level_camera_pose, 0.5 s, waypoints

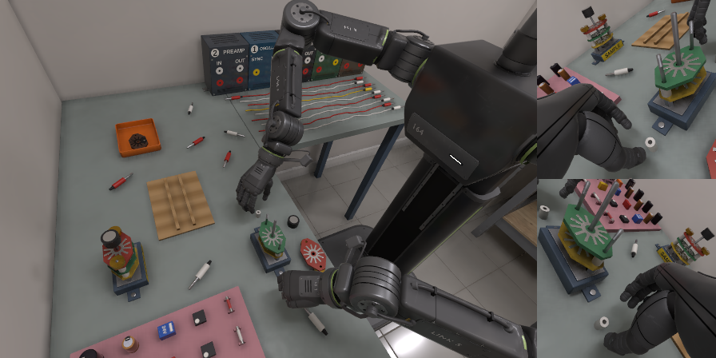R 25 564 434, 3 100 -3, -65 0 -76, 40, tips 13 12 105, 18 65 106, 4 65 106, -11 65 102, -23 64 92. L 104 566 230, 0 95 31, 100 0 -1, 16, tips 13 -19 105, 12 -59 106, 6 -36 62, -8 -34 55, -18 -33 50. Base. Camera 619, 7 73 68, 100 -9 0
R506641358503600497435500424040t500500500i500500500m500500500r500500500l500500500 L526642307500595531600500499016t500500500i500500500m500500500r500500500l500500500 B500500500

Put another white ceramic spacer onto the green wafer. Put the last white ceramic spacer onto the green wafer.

R508648357502600497435500424022t501512499i500490499m500491499r500494500l500497500 L526647311500595531600500499016t500501500
